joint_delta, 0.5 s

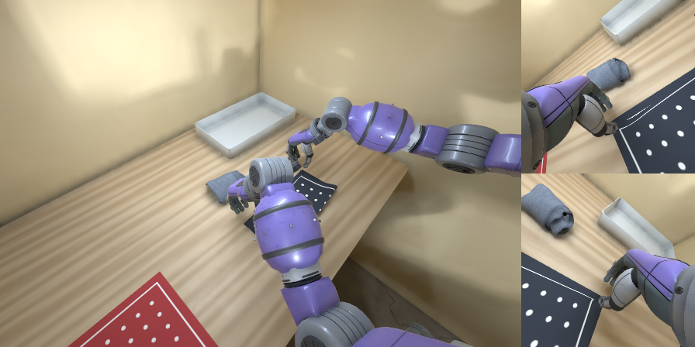R joints 84 5 -49 49 33 -67 21, 668 -34 54, -15 -3 -99, 97 21 -15, 31, tips 15 24 124, 21 70 125, 4 70 125, -13 71 122. L joints 60 18 -20 84 14 -87 28, 601 208 55, -14 -3 -99, -97 -20 14, 32, tips 15 -24 125, 21 -70 125, 4 -70 125, -13 -71 121. Torso joints 441. Base. Camera 280 409 596, 56 -41 -72, -57 -82 2

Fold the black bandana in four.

R364682504823422564606518t500491500i500508500m500509500r500508500 L454547503589576541400498t500499500i500501500m500501500r500501500 B500500500
